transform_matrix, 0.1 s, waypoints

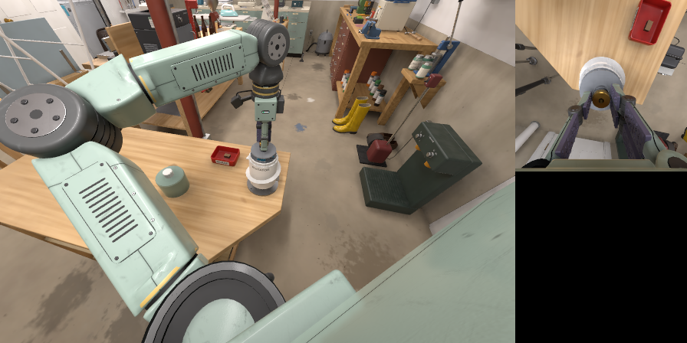R 589 -243 215, 0 0 -100, 89 -45 0, 31. Base. Camera 226 -36 548, 59 -30 -75, -45 -89 0
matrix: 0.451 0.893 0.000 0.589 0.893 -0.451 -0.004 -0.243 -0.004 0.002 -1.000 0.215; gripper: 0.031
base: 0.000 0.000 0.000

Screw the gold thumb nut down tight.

matrix: 0.458 0.889 -0.001 0.590 0.889 -0.458 -0.004 -0.243 -0.004 0.001 -1.000 0.215; gripper: 0.022
